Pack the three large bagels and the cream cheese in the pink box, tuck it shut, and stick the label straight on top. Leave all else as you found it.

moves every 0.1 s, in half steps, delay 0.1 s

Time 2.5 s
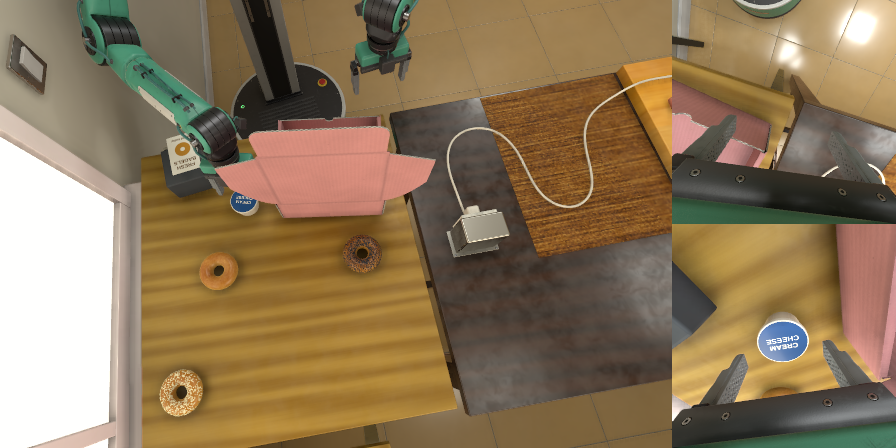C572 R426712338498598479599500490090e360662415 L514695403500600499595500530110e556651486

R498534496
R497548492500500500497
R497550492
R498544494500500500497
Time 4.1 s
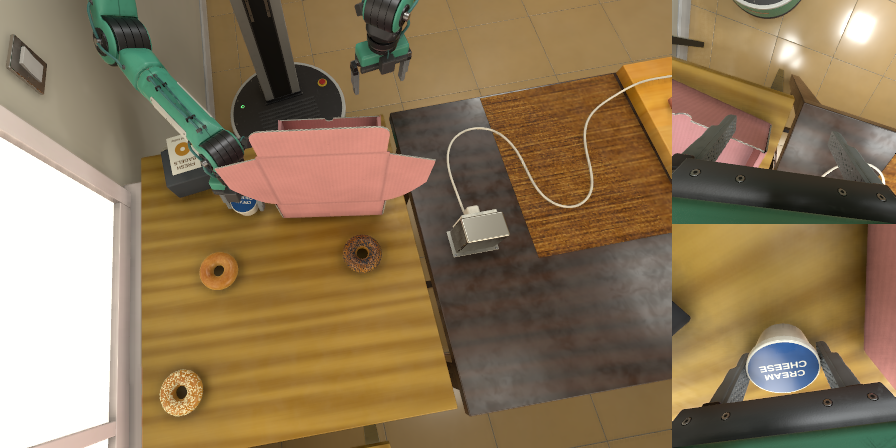C572 R425727335498598479599500490072e365664416 L514695403500600499595500530110e556651486

R500498502500500500497
hold
hold
hold
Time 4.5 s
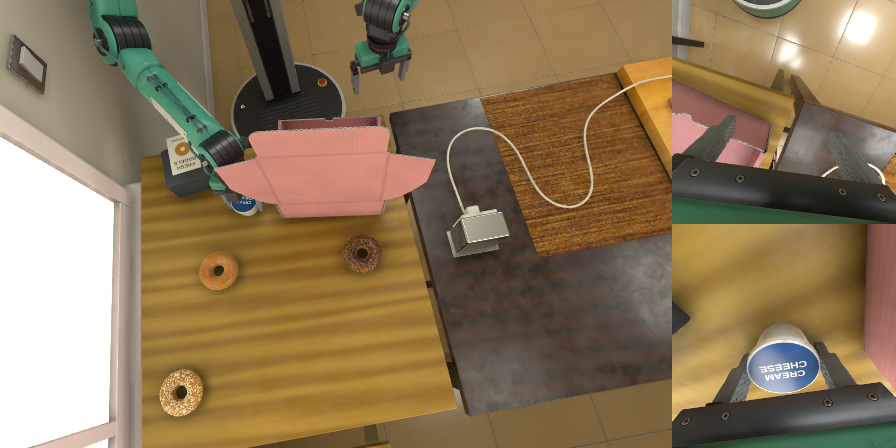C572 R425727335498598479599500490071e365664416 L514695403500600499595500530110e556651486

R498480502
R498460504
R498434504
R498418506e485480483
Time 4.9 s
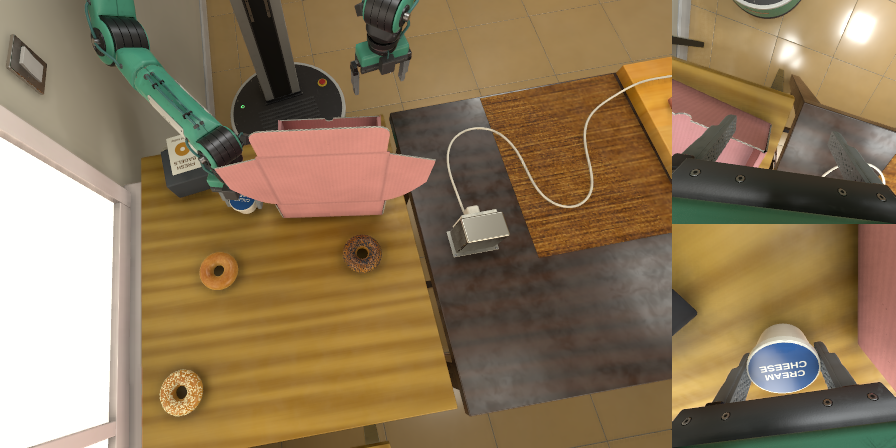C572 R425719335498598479599500490071e363663416 L514695403500600499595500530110e556651486

R498426504e489478483
R500448504e497484488
R500476504
hold
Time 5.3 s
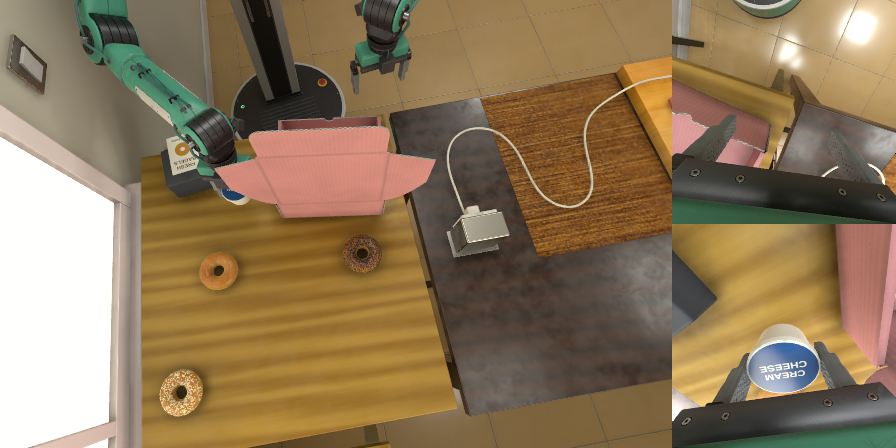C572 R425708336498598479599500490071e361660413 L514695403500600499595500530110e556651486

R498496502
hold
R496498498
R487504481498498500500
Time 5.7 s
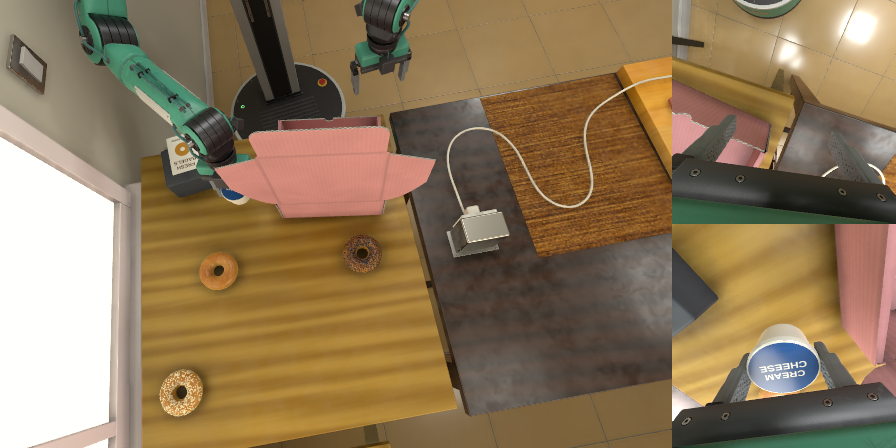C572 R425708336498598479599500490071e361660413 L514695403500600499595500530110e556651486

R484504473496498500500
R507482511494502502500
R542456561494508504500
R566446591496512504500
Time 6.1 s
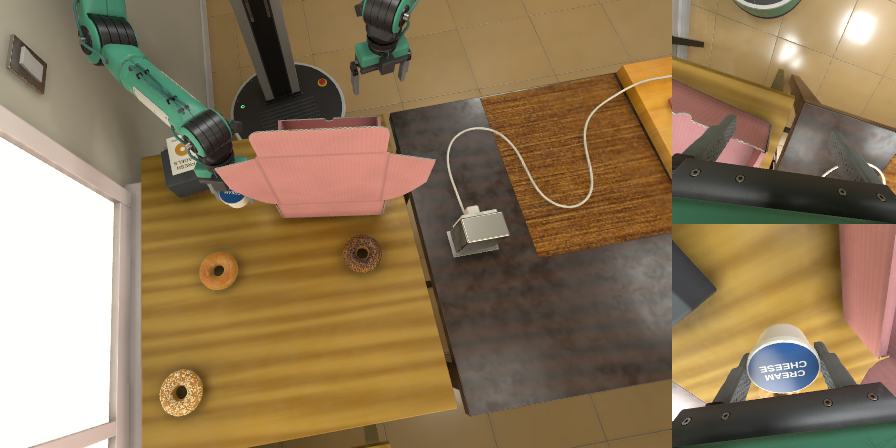C572 R427705338496597476599501488071e361661414 L514695403500600499595500530110e556651486

R578450594498514502500
R593464583500516500500
R606478569502516498500e588500506
R617492554504518496500e604490505
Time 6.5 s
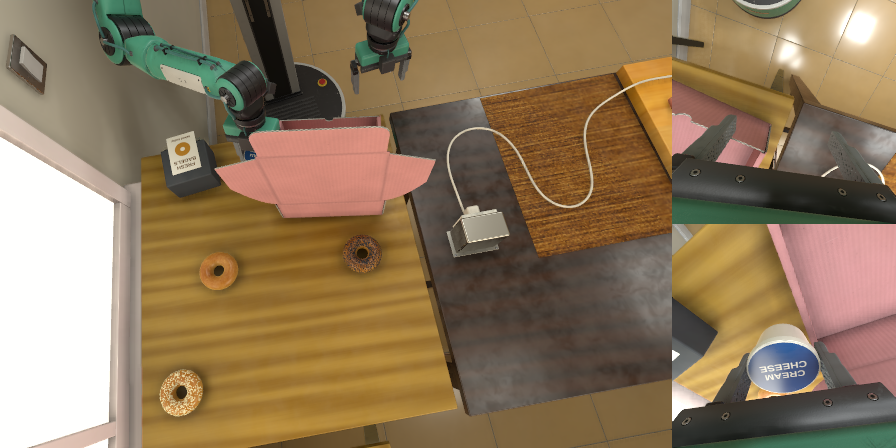C572 R447698355493597476597501477071e374663417 L514695403500600499595500530110e556651486

R615500542506518496500
R592502530506514496500
R561500520502510498500
R529500512
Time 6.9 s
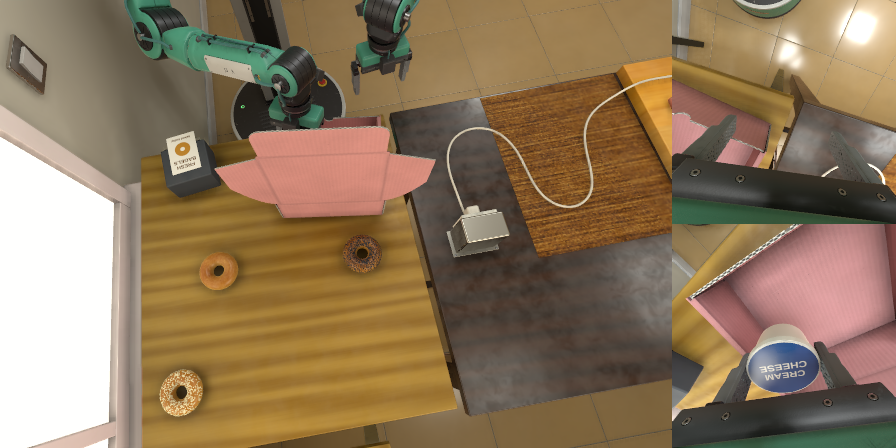C572 R467698361492598480594501466071e392661419 L515695403500600499595500530110e556651486

R508498505500502498500
hold
hold
hold
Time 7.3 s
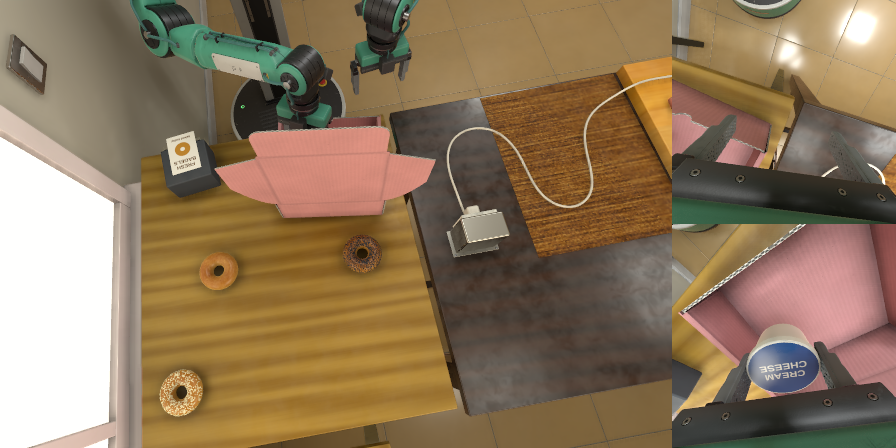C572 R469699362493598481594500465071e394660419 L514695403500600499595500530110e556651486

hold
R496510506
R493528510
R491554517
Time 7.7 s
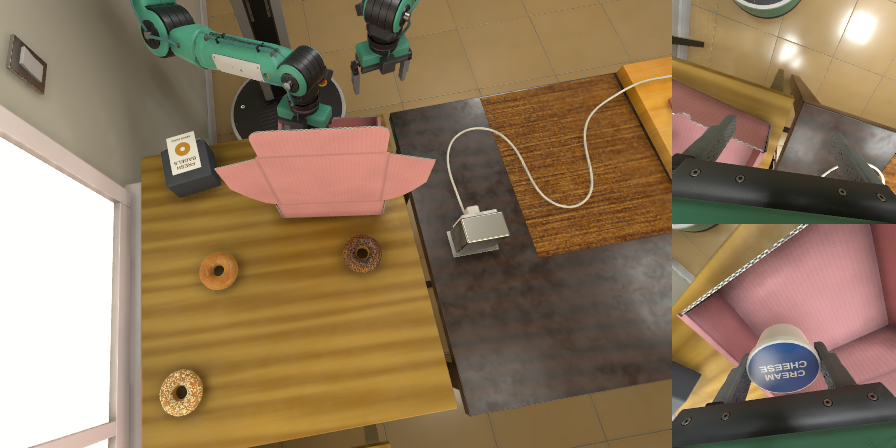C572 R468702362493598481594500466071e393662420 L515695403500600499595500530110e556651486

R491570521
R493572520
R495564514
R497556510e503506508
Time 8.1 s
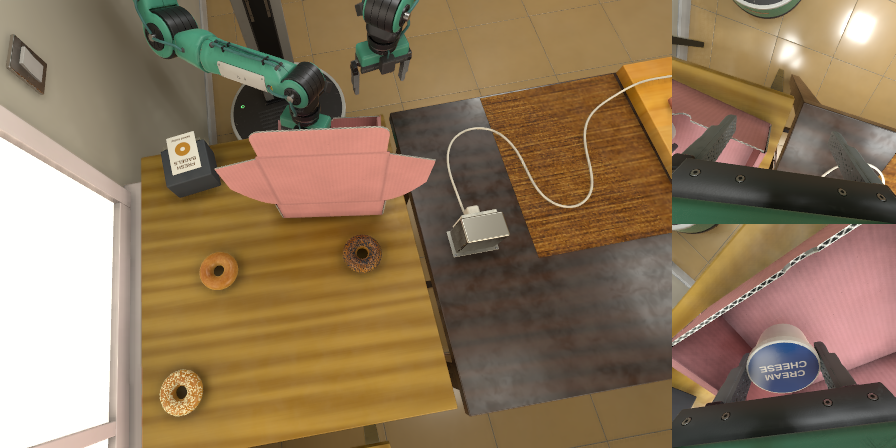C572 R467717366493598481594500466071e392667425 L515695403500600499595500530110e556651486

R498548506
R498534502
R498522502
R498508502
